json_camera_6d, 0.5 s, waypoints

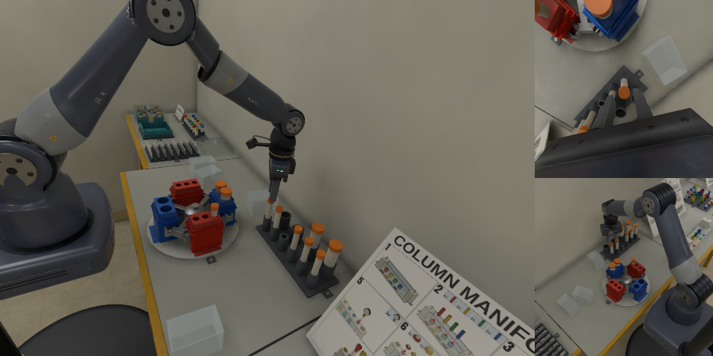R 16 44 762, -15 85 50, -1 -51 86, 33. Base. Camera 1363, 15 -85 -50
{"arm": {"position": [0.016, 0.044, 0.762], "rotation": [-0.988, -0.128, -0.088, -0.011, -0.507, 0.862], "gripper": 0.033}, "base": [0.000, 0.000, 0.000]}

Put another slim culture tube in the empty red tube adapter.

{"arm": {"position": [0.010, 0.071, 0.779], "rotation": [-0.989, -0.121, -0.083, -0.009, -0.514, 0.858], "gripper": 0.033}, "base": [0.000, 0.000, 0.000]}
